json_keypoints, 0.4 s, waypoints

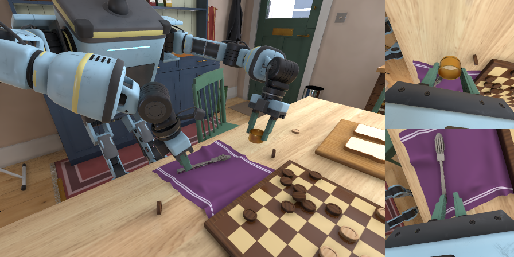R 558 -90 44, 6 33 -94, 97 -24 -2, 19. L 631 172 63, -5 -33 -94, 99 -15 0, 50. Base. Camera 882 -373 388, -63 61 -48, 70 71 -1
{"right": {"points": [550.1, -129.2, 156.8, 538.9, -85.1, 44.1, 576.8, -94.6, 43.4]}, "left": {"points": [637.4, 210.8, 176.4, 665.8, 166.5, 63.0, 596.5, 176.8, 63.2]}, "base": [0.0, 0.0, 0.000]}

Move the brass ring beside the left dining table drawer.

{"right": {"points": [549.2, -65.9, 161.6, 531.6, -48.9, 42.3, 571.3, -62.6, 41.8]}, "left": {"points": [637.7, 280.3, 147.1, 663.0, 236.6, 33.6, 599.5, 246.0, 34.0]}, "base": [0.1, -0.1, 0.000]}
